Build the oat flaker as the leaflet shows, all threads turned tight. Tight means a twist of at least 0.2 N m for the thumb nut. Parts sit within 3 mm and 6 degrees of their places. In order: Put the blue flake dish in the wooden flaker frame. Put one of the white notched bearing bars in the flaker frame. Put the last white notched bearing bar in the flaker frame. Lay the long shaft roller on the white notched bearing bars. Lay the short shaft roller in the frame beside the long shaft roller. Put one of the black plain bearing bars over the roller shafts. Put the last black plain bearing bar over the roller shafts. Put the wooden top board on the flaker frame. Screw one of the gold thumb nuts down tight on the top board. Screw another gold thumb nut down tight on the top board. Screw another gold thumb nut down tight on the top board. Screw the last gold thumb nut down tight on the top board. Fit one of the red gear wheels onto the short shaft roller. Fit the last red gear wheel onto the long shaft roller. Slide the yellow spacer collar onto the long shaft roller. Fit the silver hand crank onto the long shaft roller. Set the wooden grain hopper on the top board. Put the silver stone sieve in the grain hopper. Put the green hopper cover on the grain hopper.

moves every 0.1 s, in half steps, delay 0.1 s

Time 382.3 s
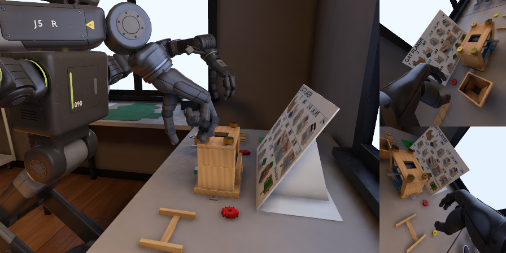C516 R497543366500600500596500529040t515519624i524574625m506574625r490540566l479539559e403495326 L529543487500600500432500573036t515479624i523428625m506428625r490460566l479461560e468498569

L500498500
hold
hold
hold
hold
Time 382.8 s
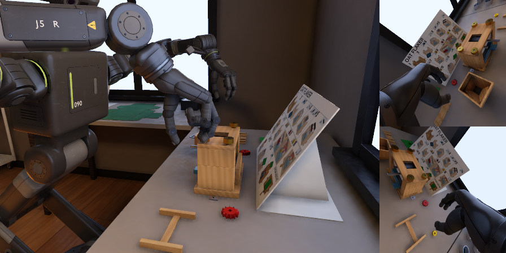C516 R497543366500600500596500529040t515519624i524574625m506574625r490540566l479539559e403495326 L529543487500600500432500573036t515479624i523428625m506428625r490460566l479461560e468498569

R501502503500488500500t500497500i500503500m500503501
R507510505500474500500t500495500i500505500m500505501
R522530508500452500500
R536548515500436500500
R548570521500430500500
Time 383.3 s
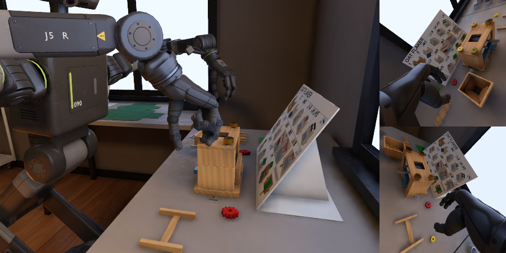C516 R502549368499600500583501556049t514515624i524579625m506578626r490540566l479539559e410500327 L529543487500600500432500573036t515479624i523428625m506428625r490460566l479461560e468498569

R557584527499432497500e593546528
R557592530499438497500e596550537
R556592531499444497500e599556547
R550592532498456499500e587560550
R543588530498468499500e571556549
